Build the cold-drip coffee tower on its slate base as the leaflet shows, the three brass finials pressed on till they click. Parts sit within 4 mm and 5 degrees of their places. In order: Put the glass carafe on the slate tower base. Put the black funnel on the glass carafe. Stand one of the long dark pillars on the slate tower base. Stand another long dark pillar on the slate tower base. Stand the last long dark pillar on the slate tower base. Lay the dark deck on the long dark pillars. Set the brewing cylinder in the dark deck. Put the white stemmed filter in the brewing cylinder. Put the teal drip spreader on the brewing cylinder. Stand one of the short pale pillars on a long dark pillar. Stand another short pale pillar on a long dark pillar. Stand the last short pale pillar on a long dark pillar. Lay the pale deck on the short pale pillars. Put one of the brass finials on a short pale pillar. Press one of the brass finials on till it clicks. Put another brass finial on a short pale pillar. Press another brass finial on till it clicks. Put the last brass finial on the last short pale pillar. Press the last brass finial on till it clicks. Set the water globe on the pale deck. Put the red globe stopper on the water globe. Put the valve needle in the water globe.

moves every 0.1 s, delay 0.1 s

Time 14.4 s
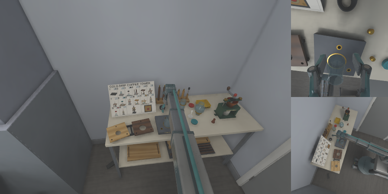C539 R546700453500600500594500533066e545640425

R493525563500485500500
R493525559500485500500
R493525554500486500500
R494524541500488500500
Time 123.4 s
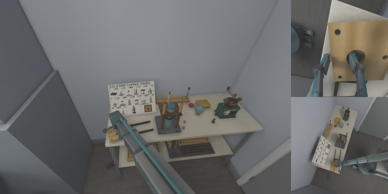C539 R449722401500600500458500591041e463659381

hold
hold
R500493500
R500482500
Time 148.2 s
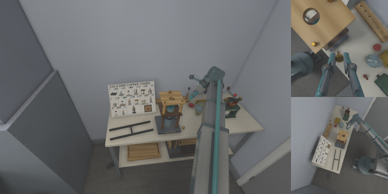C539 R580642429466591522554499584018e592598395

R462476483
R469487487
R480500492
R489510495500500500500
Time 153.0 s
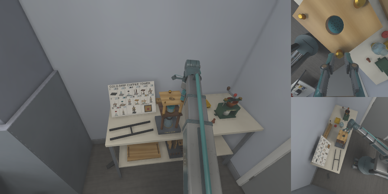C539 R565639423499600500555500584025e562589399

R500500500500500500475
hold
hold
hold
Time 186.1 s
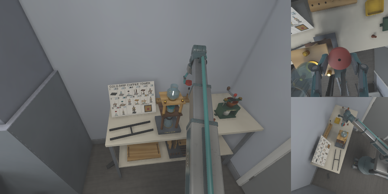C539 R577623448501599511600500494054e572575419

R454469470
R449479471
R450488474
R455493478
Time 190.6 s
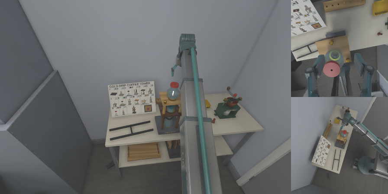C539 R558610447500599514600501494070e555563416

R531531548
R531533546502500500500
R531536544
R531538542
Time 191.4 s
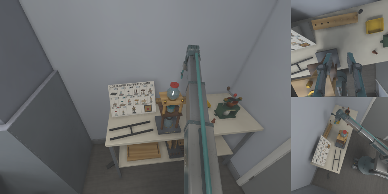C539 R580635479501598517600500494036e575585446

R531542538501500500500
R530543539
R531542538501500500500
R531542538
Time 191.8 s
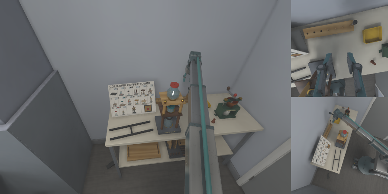C539 R591650493501598519600500494036e585598459

R530542538
R530541538501500500500
R528541536
R526538532502500500500
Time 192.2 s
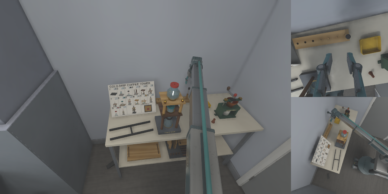C539 R602665507501598519600500494036e595612472

R518533523
R510525513
R504515505
R501506501
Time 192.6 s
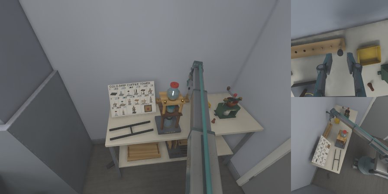C539 R609677516501598521600500494036e602623480

hold
hold
hold
R500509500
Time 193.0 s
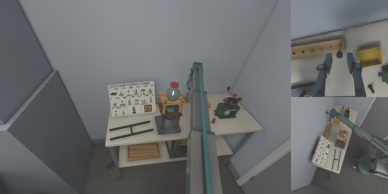C539 R609679517501598521600500494036e602624481

R500517500
R500522500
R500519500
R500512500
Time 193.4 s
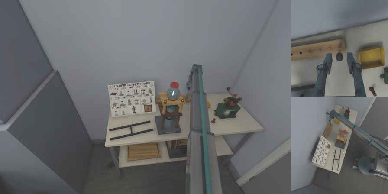C539 R609685517501598521600500494036e602628481

R500505500
hold
R500500500500501499472
hold
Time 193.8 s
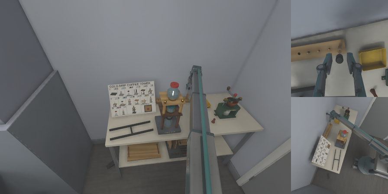C539 R609687517501598521600500494036e602631481

R500500500500500500500
hold
hold
hold
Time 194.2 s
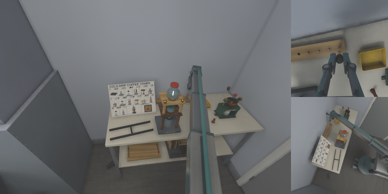C539 R609687517501598521600500494017e602631481

R499499500
R499491500
R500483500
R500475500
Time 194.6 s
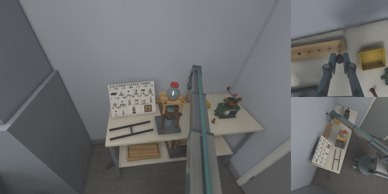C539 R609686517502598521600500494016e602631481

R500472500
R500471500
R500470500
R500470500
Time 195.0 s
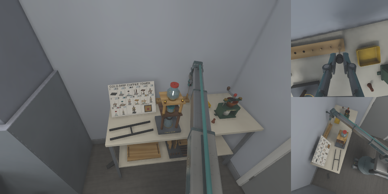C539 R609676517501598521600500494016e602622481

R499471500
R499472499
R498472497
R494468490
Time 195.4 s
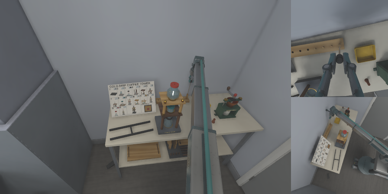C539 R609665516501598521600500494016e602612481

R490462483
R483456474
R479455466
R476455461
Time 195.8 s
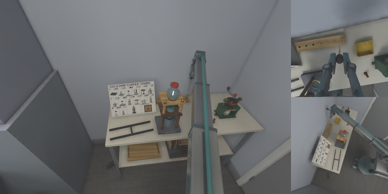C539 R605651510501598521600500494016e599601475

R475457459
R474457459
R474457459
R474457459
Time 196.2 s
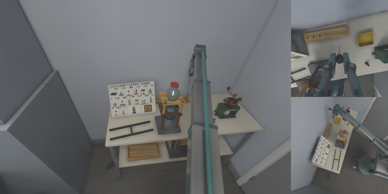C539 R596636495501598521600500494016e590587461

R474457459
R474457459
R474457459
R475456459
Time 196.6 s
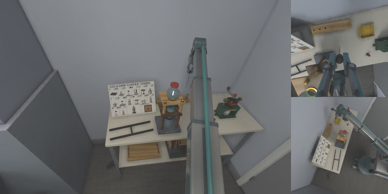C539 R587620480501598521600500494016e582573447

R474457459
R474457460
R473456461
R473455462
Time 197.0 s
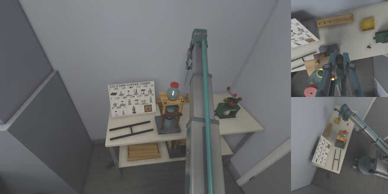C539 R577604466501598521600500494016e573560433

R473454463
R472454464
R472454464
R471456464
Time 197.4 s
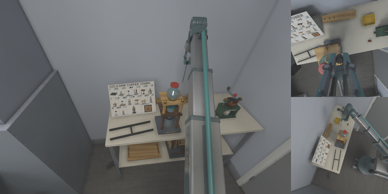C539 R567588452501598521600500494016e564546420

R468461462
R465474461
R464487462
R470498469
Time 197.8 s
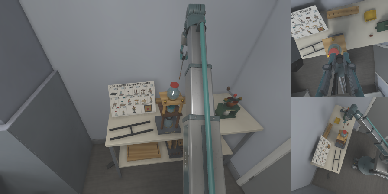C539 R556575439501598521600500494016e554534407

R478504478
R488504488
hold
R499501499
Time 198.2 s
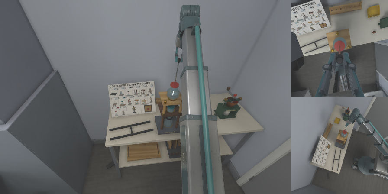C539 R548576431501598521600500494016e547534399

hold
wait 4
R501501500
R501502501
R501503501
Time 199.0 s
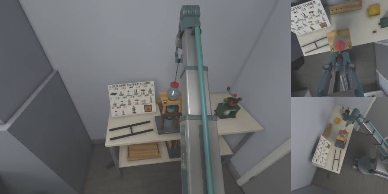C539 R548576431501598521600500494016e547535398

R500503500
R500504500
R500505500
R500506500
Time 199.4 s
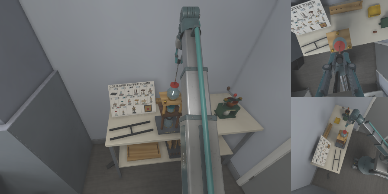C539 R549578431501598521600500494016e547536399

R500506500
R500505500
R500505500
hold
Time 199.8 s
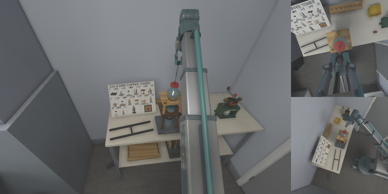C539 R549579431501598521600500494016e547538398

hold
hold
R500508500
R500516500
R500524500
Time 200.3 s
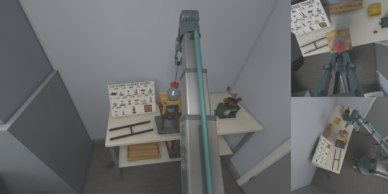C539 R549581431501598521600500494016e547539398

R500526500
R500527500
R500527500
R500528500
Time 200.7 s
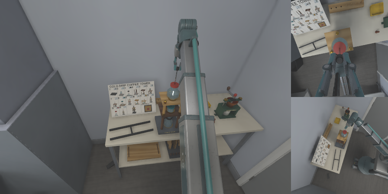C539 R549590431501598521600500494016e547547398

R500527500
R499527500
R499527500
R500527499
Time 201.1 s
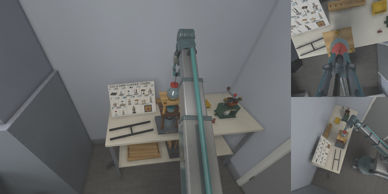C539 R549600431501598521600500494016e547556397

R500527499
R500525500500500499500
R500521500
R500516500
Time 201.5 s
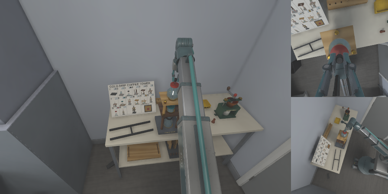C539 R548608431501598521600500494016e546564397

R500511500500500500515
hold
hold
hold
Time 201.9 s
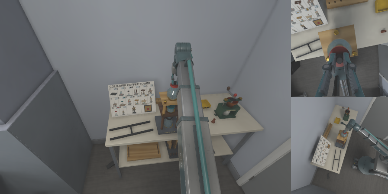C539 R548614431502598521600499494020e546569397

hold
hold
R500499500
R500491500
R501481499
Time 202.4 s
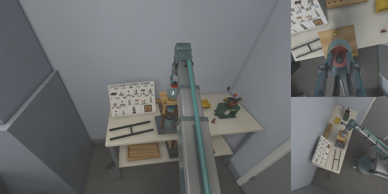C539 R548614431502598521600499494032e546569397

R502474495
R505471490500500500538
R511472478
R517474467
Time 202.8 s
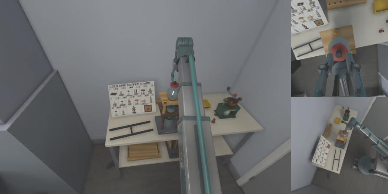C539 R549606430502598521600499494032e547562395

R521475459
R522475455
R522476456
R521477458
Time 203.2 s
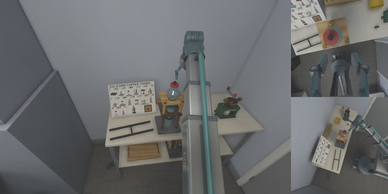C539 R556597417502598521600499494064e552554383

R518481466
R513486475
R507493487
hold
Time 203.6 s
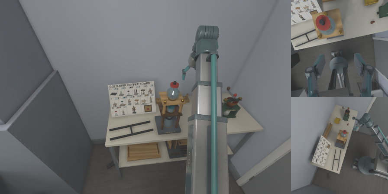C539 R562590404502598521600500494070e558549372

hold
R500500500
hold
hold
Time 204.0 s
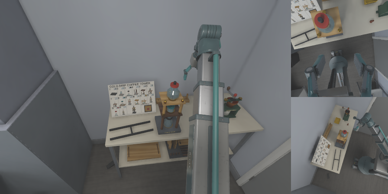C539 R563589402502598521600499494070e559548370

hold
hold
hold
hold
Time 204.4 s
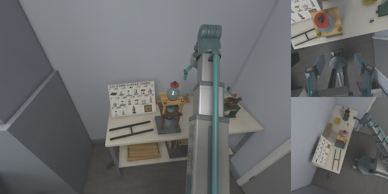C539 R563589402502598521600499494070e559548370

hold
hold
hold
hold
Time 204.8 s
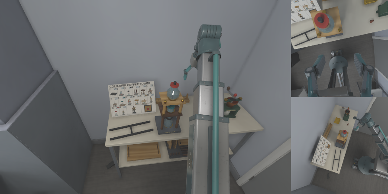C539 R563589402502598521600499494070e559548370

done
